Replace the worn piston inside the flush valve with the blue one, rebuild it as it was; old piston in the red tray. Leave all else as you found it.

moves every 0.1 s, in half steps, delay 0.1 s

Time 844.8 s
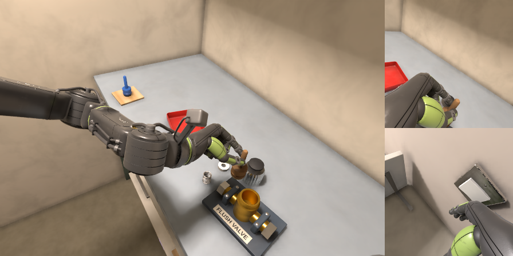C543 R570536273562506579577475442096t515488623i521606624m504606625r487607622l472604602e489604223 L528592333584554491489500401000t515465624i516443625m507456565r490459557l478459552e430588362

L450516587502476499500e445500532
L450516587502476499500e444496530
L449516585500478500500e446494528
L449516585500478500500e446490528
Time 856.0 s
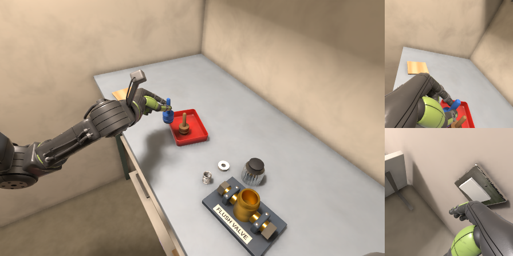C543 R570535273562506578577475441096t515488623i521606624m504606625r487607622l472604602e489604224 L489598377576553538544500410001t515466624i516445625m507455562r490457556l478458551e399615331

L561492420500532500500e525500494
L561492420499532498500e527498498
L563490421499532498500e529490520
L561492422500532500500e534488523
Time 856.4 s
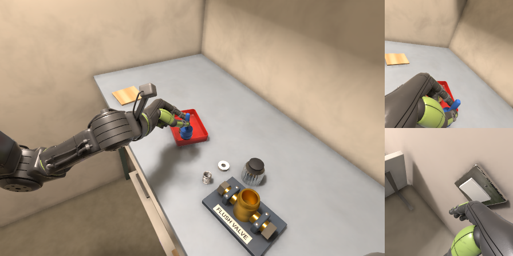C543 R570535273562506578577475441096t515488623i521606624m504606625r487607622l472604602e489604224 L501597361582553521524500403001t515466624i516445625m507455562r490457556l478458551e404615330

L561492422500532500500e538490513
L563492421498534501500e541486523
L561490422497534499500e545484522
L561492422499532498500e547480523
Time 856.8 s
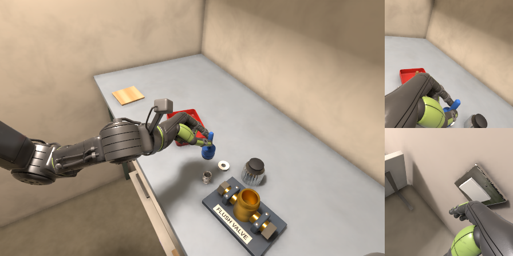C543 R570536273562506578577475441096t515488623i521606624m504606625r487607622l472604602e489604224 L516596343585553500500500400001t515466624i516445625m507455562r490457556l478458551e412612334

L561492422500532500500e551476522
L561492426500532500500e552472526
L556494430500530500500e550472524
L543496444500524500500e539478511
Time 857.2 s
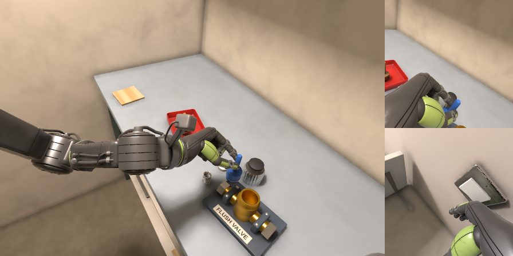C543 R570536273562506578577475441096t515488623i521606624m504606625r487607622l472604602e489604224 L530595325582553480476500403001t515466624i516445625m507455562r490457556l478458551e423607339

L530496461497516499500e525488500
L513496481499508498500e512494498
L503496495
L498496501500502500500
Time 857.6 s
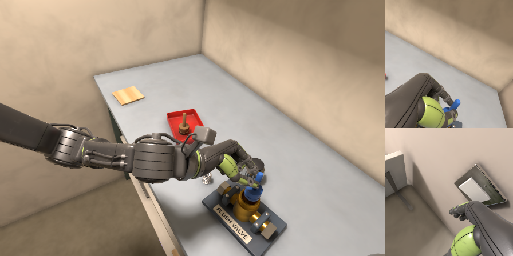C543 R570536273562506578577475441096t515488623i521606624m504606625r487607622l472604602e489604224 L537594315579553470464500407001t515466624i516445625m507455562r490457556l478458551e429604340

hold
hold
hold
hold
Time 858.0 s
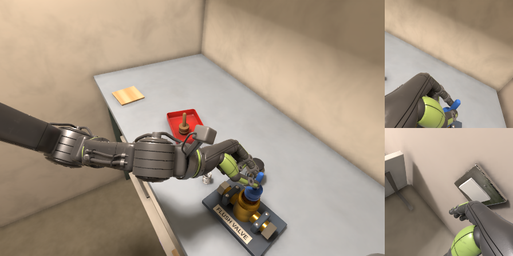C543 R570536273562506579577475441096t515488623i521606624m504606625r487607622l472604602e489604224 L537594316579553469463500407001t515466624i516445625m507455562r490457556l478458551e429604340

L496500501
hold
hold
hold
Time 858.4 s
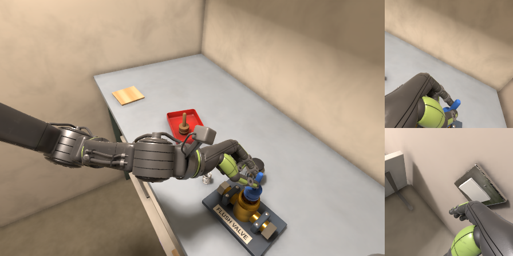C543 R570536273562506578577475441096t515488623i521606624m504606625r487607622l472604602e489604224 L537595316579553469463500407001t515466624i516445625m507455562r490457556l478458551e429604340

L499506503
L499514504
L497518503
L496520501
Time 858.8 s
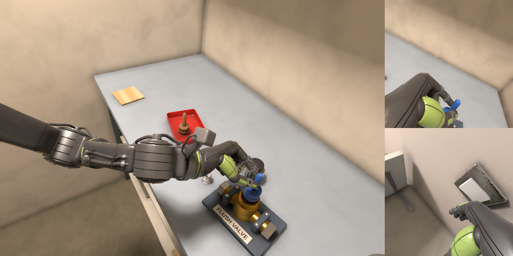C543 R570536273562506578577475441096t515488623i521606624m504606625r487607622l472604602e489604224 L537596316579553469463500407001t515466624i516445625m507455562r490457556l478458551e428604340

L498528501
L498534501
L498534501
L497532499e489506499
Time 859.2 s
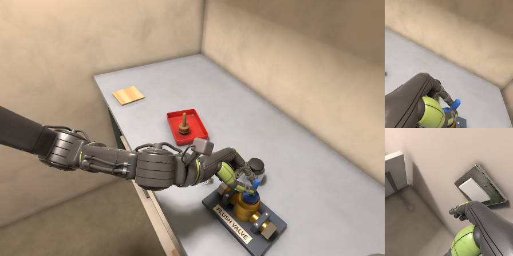C543 R570536273562506578577475441096t515488623i521606624m504606625r487607622l472604602e489604224 L537603316579553469463500407001t515466624i516445625m507455562r490457556l478458551e426606339

L497526499e494502502
L498514501
L496506501
hold
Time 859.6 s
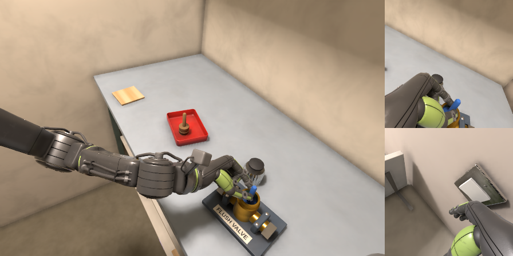C543 R570535273562506579577475441096t515488623i521606624m504606625r487607622l472604602e489604224 L537608316579552469463500407001t516466624i516445625m507455562r490457556l478458551e424607339

Lt500490497i501507498
hold
L498498501500500500500
hold
hold
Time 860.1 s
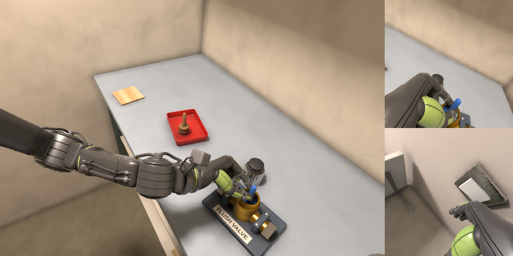C543 R570536273562506578577475441096t515488623i521606624m504606625r487607622l472604602e489604224 L537608316579552469463501407001t516466624i516445625m507455562r490457556l478458551e423607339

hold
L498498501
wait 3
Lt499491497
L497500499500498500500t500496499i501503499
L499504498t500501500i500499500
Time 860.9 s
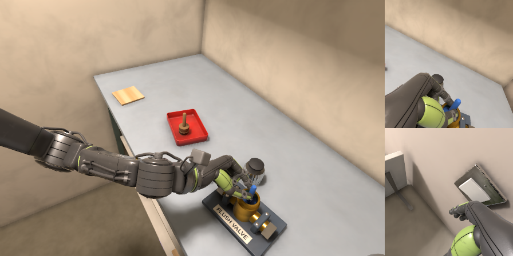C543 R570536273562506578577475441096t515488623i521606624m504606625r487607622l472604602e489604224 L537608317579552469463501407001t516466624i516445625m507455562r490457556l478458551e423607339

Lt500502500i499498500
L498502501t500504500i499496500
L489498504t500512500i499486500m500501503r500502502l500501502
L477496507t499517500i499482500m500501504r500501504l500501503
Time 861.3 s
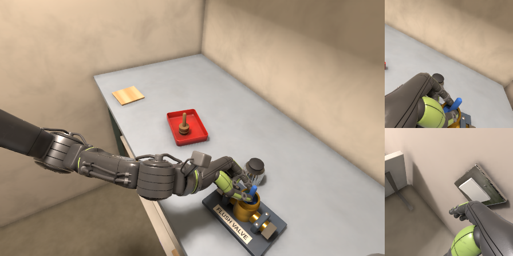C543 R570536273562506579577475441096t515488623i521606624m504606625r487607622l472604602e489604224 L537609316579553470464500407004t516468624i516443625m507455562r490457556l478458551e423607339

L459498515t499511500m500501508r500502507l501502506
L441500525500498500500l500501504
L428512539501494502500m500500506r500501503l500500502e434502531
L423522549501490502500m500500504r500500502l500500502e426500532
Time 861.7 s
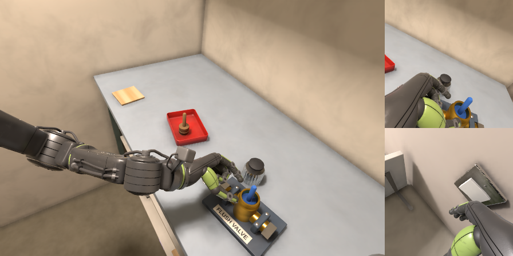C543 R570536273562506579577475441096t515488623i521606624m504606625r487607622l472604602e489604224 L529609320580553470465500406026t515482624i515425625m507457570r490459562l478460556e415608342

L425530555501486502500r500500502e424500524
L426536557501482504500e424498518
L429536556501482504500m500500501r500500502l501500501e429494514
L437534551501484502500e434492510
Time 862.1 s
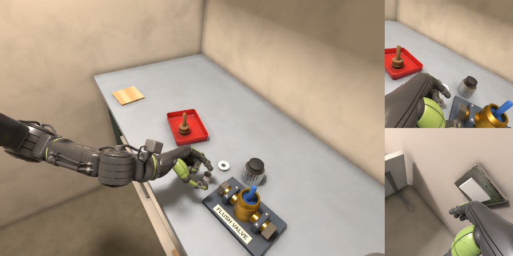C543 R570535273562506579577475442096t515488623i521606624m504606625r487607622l472604602e489604224 L512616332581555479474500403026t515482624i515425625m507457573r490459564l478460558e399608347

L450526541501488502500e450492507
L465516528501490502500l500501501e466492506
L481508514e484496503
hold
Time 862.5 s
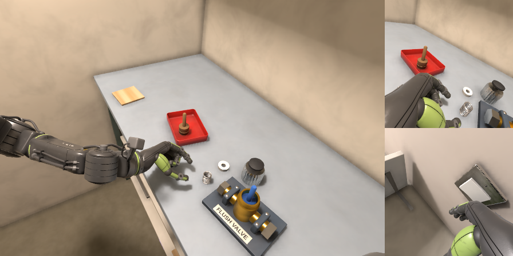C543 R570535273562506579577475442096t515488623i521606624m504606625r487607622l472604602e489604224 L501622342582556487484500401026t515482624i515425625m507457574r490459566l478461559e386606350

hold
Ll501500500
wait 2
L499498498
hold
L499498498
hold
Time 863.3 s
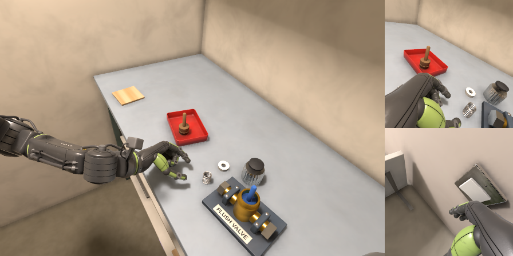C543 R570535273562506578577475441096t515488623i521606624m504606625r487607622l472604602e489604224 L501622342582556487485500401026t515482624i515425625m507457574r490459566l479461559e387606349

hold
L511506496
L527512494
L539516492
L543516491
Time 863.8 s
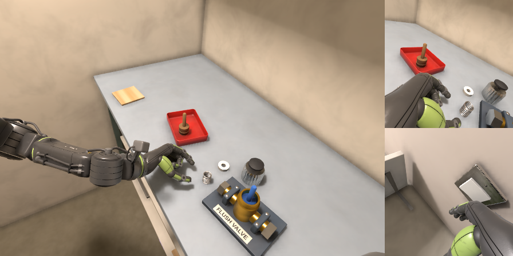C543 R570535273562506578577475441096t515488623i521606624m504606625r487607622l472604602e489604224 L505624341582556487485500401026t515482624i515425625m507457574r490459566l479461559e389607348

L543510491
L537504492
L525500494
L515498495e519500500
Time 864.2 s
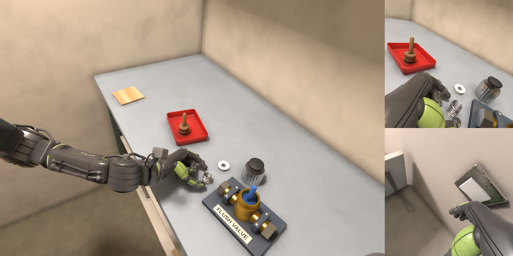C543 R570536273562506578577475441096t515488623i521606624m504606625r487607622l472604602e489604224 L514627340582556487485500401026t515482624i515425625m507457574r490459566l479461559e398610344

L506498498
L500498500
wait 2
Lt500489500i500512500
hold
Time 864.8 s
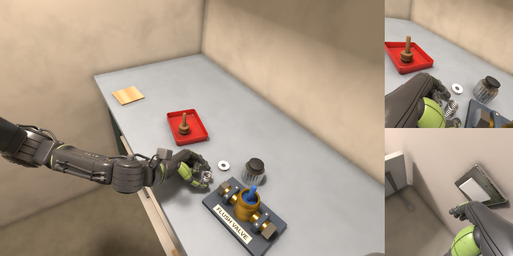C543 R570535273562506579577475441096t515488623i521606624m504606625r487607622l472604602e489604224 L516627340582556487485500401026t515482624i515425625m507457574r490459566l479461559e400610344

Lt500489500i501513500
Lt500491500i501506500
Lt500501500i500502499
Lt501498499i501506498m500500499r500500499l500500499
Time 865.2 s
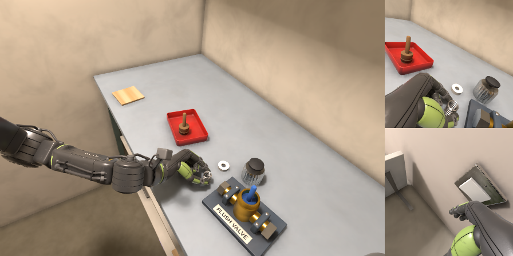C543 R570535273562506578577475441096t515488623i521606624m504606625r487607622l472604602e489604224 L516627340582556487485500401011t515472625i515436626m507457574r490459566l479461559e400610344

Lt501496498i501508497m500500497r500500497l500500497
Lt501492498i501508498l501500497
L499490498t500492498i500506499m500500497r500500497
L499478498m500500497r500500497l501499498
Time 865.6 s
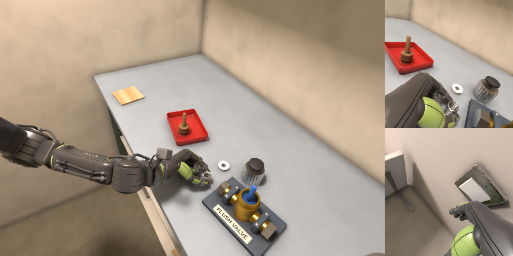C543 R570536273562506578577475441096t515488623i521606624m504606625r487607622l472604602e489604224 L516627340582556487485500401011t515473624i515438625m507457572r490459563l479461557e400610344

L501456497500504500500i501506499m500500497l500500498
L506434492500508500500m500500497r500500497l500500498e517488522
L517418482500510500500m500500497l500499498e534486521
L530412468500512500500e554486510
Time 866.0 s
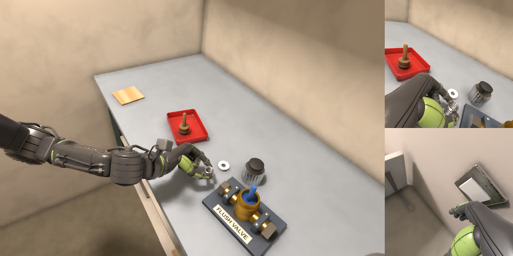C543 R570535273562506578577475441096t515488623i521606624m504606625r487607622l472604602e489604224 L516618339581556485482500402010t515472624i515437626m507456568r490460560l479461555e402608346

L541416456500514500500i501507498m500500497r500499498l500499499e569488499
L548424445500514500500e579488490
L554434439499514498500e582488481
L557452436499512498500e577486472
